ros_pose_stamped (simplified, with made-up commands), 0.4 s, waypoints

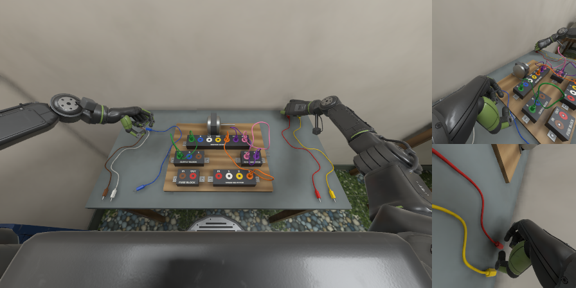R 668 -395 17, 58 -23 -78, 28 96 -8, 13, tips 18 27 107, 18 67 108, 7 43 74, -10 40 66, -21 39 60. L 440 251 154, -25 -53 -81, -91 42 0, 12, tips 17 -28 107, 17 -66 108, 6 -44 74, -10 -40 66, -22 -39 60. Base. Head 0 56. Camera 94 0 585, 56 0 -83, 0 -100 0
right_pose: {position: {x: 0.6684, y: -0.3946, z: 0.0173}, orientation: {x: 0.123, y: 0.937, z: -0.082, w: 0.318}}
right_gripper: {position: 0.0128}
right_thumb: {thumb_x: 0.0177, thumb_y: 0.0272, thumb_z: 0.1068}
right_index: {index_x: 0.0175, index_y: 0.0666, index_z: 0.1077}
right_middle: {middle_x: 0.0066, middle_y: 0.0434, middle_z: 0.0738}
right_ring: {ring_x: -0.0096, ring_y: 0.0400, ring_z: 0.0660}
right_little: {little_x: -0.0213, little_y: 0.0391, little_z: 0.0598}
left_pose: {position: {x: 0.4403, y: 0.2510, z: 0.1543}, orientation: {x: 0.512, y: -0.802, z: 0.167, w: 0.260}}
left_gripper: {position: 0.0120}
left_thumb: {thumb_x: 0.0173, thumb_y: -0.0278, thumb_z: 0.1065}
left_index: {index_x: 0.0174, index_y: -0.0661, index_z: 0.1076}
left_middle: {middle_x: 0.0060, middle_y: -0.0436, middle_z: 0.0742}
left_ring: {ring_x: -0.0100, ring_y: -0.0403, ring_z: 0.0661}
left_little: {little_x: -0.0215, little_y: -0.0391, little_z: 0.0597}
base: {forward: 0.0000, left: 0.0000, turn_left: 0.000}
head: {pan: 0.002, tilt: 0.979}

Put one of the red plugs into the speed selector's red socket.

right_pose: {position: {x: 0.6684, y: -0.3948, z: -0.0012}, orientation: {x: 0.120, y: 0.937, z: -0.081, w: 0.317}}
right_gripper: {position: 0.0130}
right_thumb: {thumb_x: 0.0177, thumb_y: 0.0276, thumb_z: 0.1069}
right_middle: {middle_x: 0.0066, middle_y: 0.0435, middle_z: 0.0739}
right_ring: {ring_x: -0.0096, ring_y: 0.0399, ring_z: 0.0656}
right_little: {little_x: -0.0211, little_y: 0.0391, little_z: 0.0599}
left_gripper: {position: 0.0123}
left_index: {index_x: 0.0178, index_y: -0.0659, index_z: 0.1074}
left_middle: {middle_x: 0.0059, middle_y: -0.0437, middle_z: 0.0745}
left_ring: {ring_x: -0.0100, ring_y: -0.0401, ring_z: 0.0654}
left_little: {little_x: -0.0208, little_y: -0.0392, little_z: 0.0588}
head: {pan: 0.002, tilt: 0.976}
